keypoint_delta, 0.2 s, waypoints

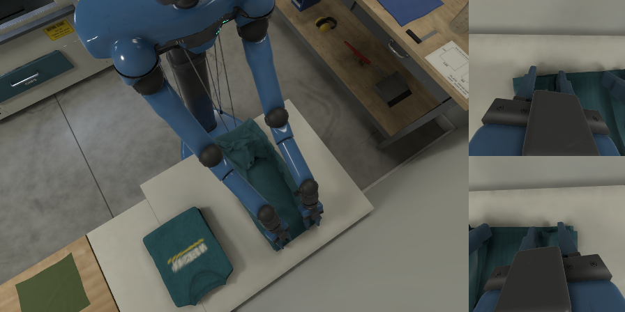R 224 1206 -22, 44 76 -48, -74 0 -67, 41. L 353 1204 53, 23 75 -62, -94 0 -35, 40. Base. Camera 1243, 0 95 30, 100 0 0

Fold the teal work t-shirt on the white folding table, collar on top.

R504488502499499499498499500 L496488497503501501502501502 B500500500
